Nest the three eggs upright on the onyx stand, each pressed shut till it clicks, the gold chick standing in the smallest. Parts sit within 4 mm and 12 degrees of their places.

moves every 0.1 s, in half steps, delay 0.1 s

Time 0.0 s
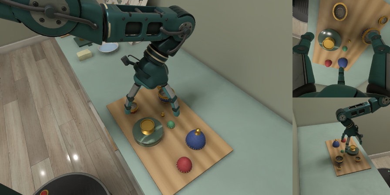C547 R499607346500600500591500541148t500416653i573542653m427542653e460524328

hold
R503498505504494499500t500506500i495497500m505497500
R511498513509486496500t500512500i490494500m510494500
R518494524517474492500t500511500i490494500m510494500
R525488532523462490500t500509500i491495500m509495500
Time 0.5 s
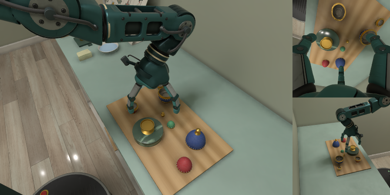C547 R501607348501600504588497547134t500424653i565538653m435538653e459525328

R525482538528448487500t500506500i491495500m509495500
R526474542532438482500t500505500i491495500m509495500
R520468541530430479500t500505500i491495500m509495500
R513464535526426480500t500507500i491495500m509495500
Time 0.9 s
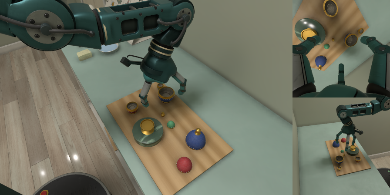C547 R506602357506596526563476574113t500433653i555532653m445532653e456530327

R505458526520422480500t500508500i491495500m510495500
R497456518516420479500t500508500i490494500m510494500
R490456506510420480500t500508500i491495500m509495500
R483456495506420479500t500508500i496498500m504498500
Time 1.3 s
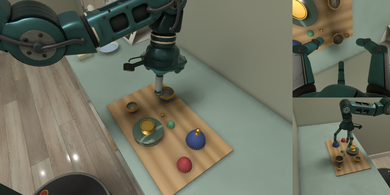C547 R507594362501591541512459590090t500442653i544526653m456525653e450536325

R479454484499420479500t500508500i497498500m503498500
R476454473493422479500t500508500
R475452462485422477500t500501499i495497499m505497499
R472452451480424476500t500503499i493496498m507496498
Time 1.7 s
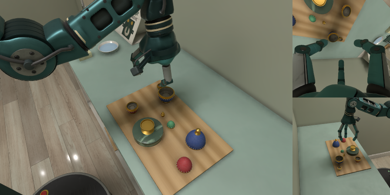C547 R502584358492593537457463582078t500452653i540523653m460523653e444542323

R472452443475428477500i499499500m501499500
R474452437472434480500t500503500i502501500m497501500
R479456440472444482500i504502501
R484462446473454484500
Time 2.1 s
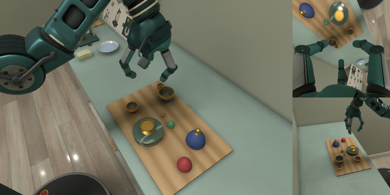C547 R497574346494599516418486555073t500453652i538522652m462522652e436548320

R487470457478466490500
R490478468483476493500
R495486482489486495500
hold
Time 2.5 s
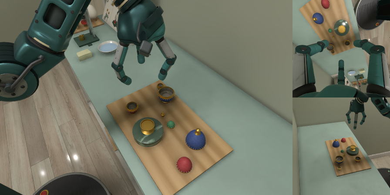C547 R494569337500600501407499537075t500454652i539523653m460523652e432551318

hold
hold
R500500500
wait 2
R500502500
R500510500e500510500
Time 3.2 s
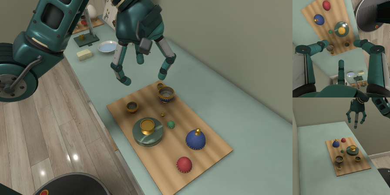C547 R494568336500600500407500536075t500454652i539523653m460523652e432551318

R500524500e500524500
R500540500e500538500
R500552500e497546497
R500554500e497548497
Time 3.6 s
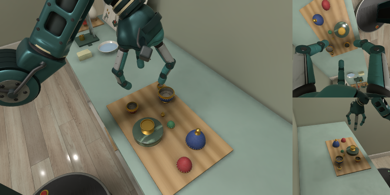C547 R494573336500600500407500536075t500454652i539523653m460523652e431555318

R500550500e499546498
R500544500e500544500
R500542500e500544500
R500542500e502544501
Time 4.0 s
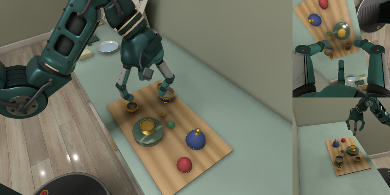C547 R494584336500600500407500536075t500454652i539523653m460523652e431565318

R500542500e502544501
R500540500e502544501
R500532500e507540504
R500516500e505524503
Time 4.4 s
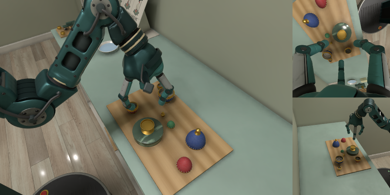C547 R494592336500600500407500536075t500454652i539523653m460523652e431574318

hold
hold
hold
hold
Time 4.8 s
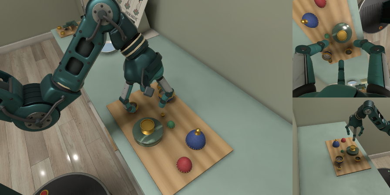C547 R494594336500600500407500536075t500454652i539523653m460523652e432577318

R504496507
R508492517
R517496536
R525508552
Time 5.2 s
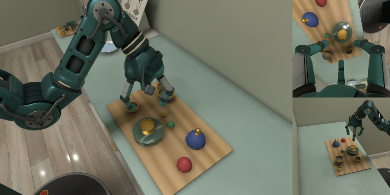C547 R495593338500600500407500536075t500454652i539523653m460523652e433576319

R533524569
R539536577
R540544581
R539548579
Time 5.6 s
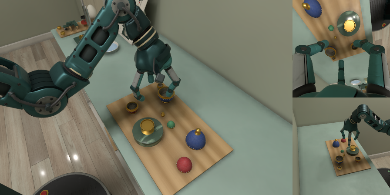C547 R501598351500600499407500536075t500454652i539523653m460523652e437572326

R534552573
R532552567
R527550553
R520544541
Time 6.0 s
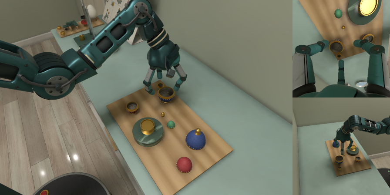C547 R509608366499600499407500536075t500454652i539523653m460523652e441565334

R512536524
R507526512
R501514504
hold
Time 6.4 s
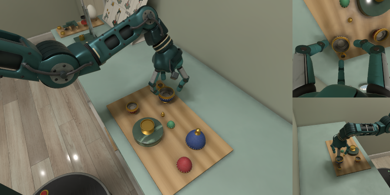C547 R512615371500600499407500536075t500454652i539523653m460523652e444561337

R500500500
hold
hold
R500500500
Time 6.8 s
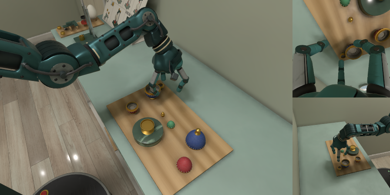C547 R512616372500600500407500536075t500454652i539523653m460523652e444561337

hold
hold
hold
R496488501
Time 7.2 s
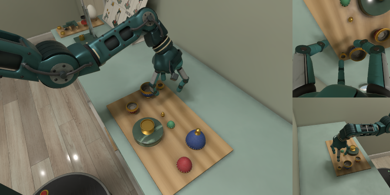C547 R512616372500600500407500536075t500454652i539523653m460523652e444561337

R488478505
R469476514
R451482522
R444496524
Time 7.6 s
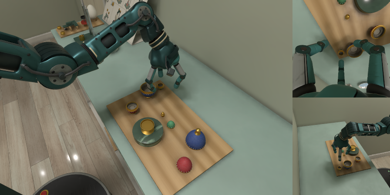C547 R508612374500600500407500536075t500454652i539523653m460523652e442562338

R448510523
R463522515
R479522507
R493514502
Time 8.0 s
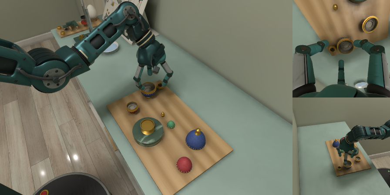C547 R499614378500600500407501536075t500454652i539523653m460523652e436566338

hold
hold
R500500500
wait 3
R498492501
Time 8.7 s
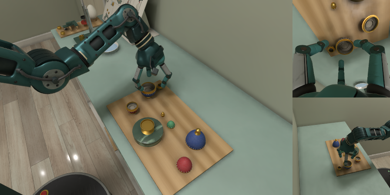C547 R498616378500600500407500536075t500454652i539523653m460523652e435567338

R495486503
R486488507
R479498509
R483508508
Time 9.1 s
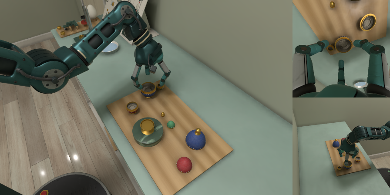C547 R496614379500600500407500536075t500454652i539523653m460523652e434567339

R491512504
R498512499
hold
hold
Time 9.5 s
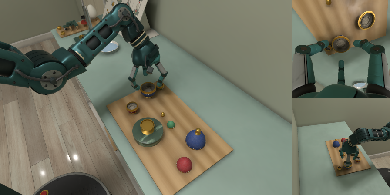C547 R495616379500600500407500536075t500454652i539523653m460523652e433568339

hold
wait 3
R500512500
R500524500
R498534499
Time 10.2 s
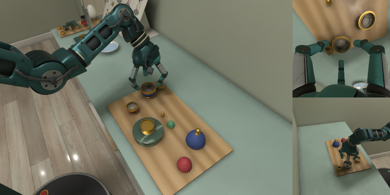C547 R495616379500600500407500536075t500454652i539523653m460523652e433568339

R500536500t500503500i497499500m502499500
R500528500t500505500i496497500m504498500
R500516500
R500506500t500505500i495497500m504498500
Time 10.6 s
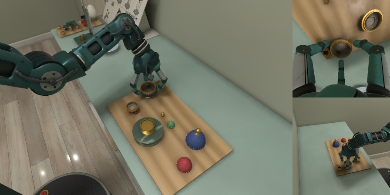C547 R495623379500600500407500536071t500456652i538522653m462522652e433568338

Rt500504500m504498500
Rt500502500i497498499m502499500
Rt500504499i494497498m505497499
Rt500504499i494496498m506497499
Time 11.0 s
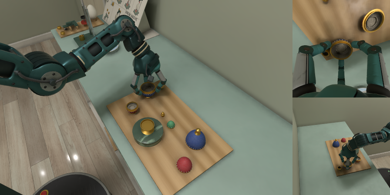C547 R495624379500600500407500536061t500461652i534519653m466520652e433568338

hold
hold
R501494498
R501488496
R499476487
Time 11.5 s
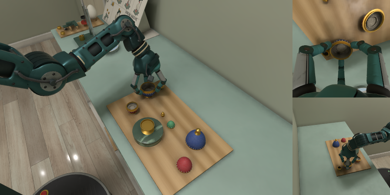C547 R495624379500600500407500536058t500462652i532518652m467519652e433568338

R499464475
R498456454
R499454434
R499456419
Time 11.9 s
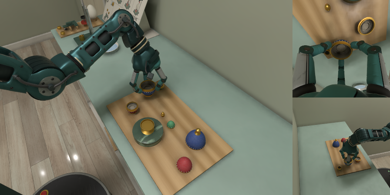C547 R494617374500600500407500536058t500462652i532518652m467519652e432571335

R499462411
R498468406
R498474406
R499480411
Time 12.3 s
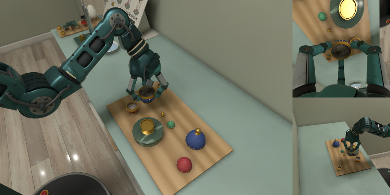C547 R494609357500600500407500536057t500462652i532518652m468519652e429576325

R500486417
R500492430499498502500
R499498444
R500504463i496497499
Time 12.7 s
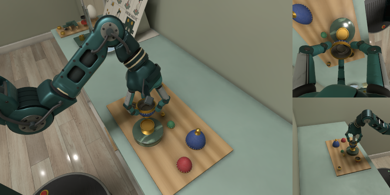C547 R494606340500600500407500535057t500463652i532518652m468519652e427579317

R500508477i496497499
R501506490i496497499
Ri496497499
Ri497497499
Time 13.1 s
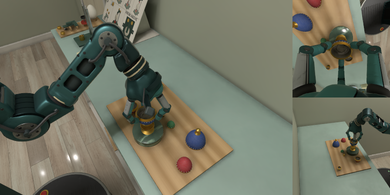C547 R494607334499600500406499535057t500463652i531518652m468519652e426581314

Ri497497499
Ri497497499
Ri497497499
Ri497497499
Ri497497499
Ri497496499
Rt500503500i497496500
R500502500i497496500
R500508500i497496499
R500516500i497496499
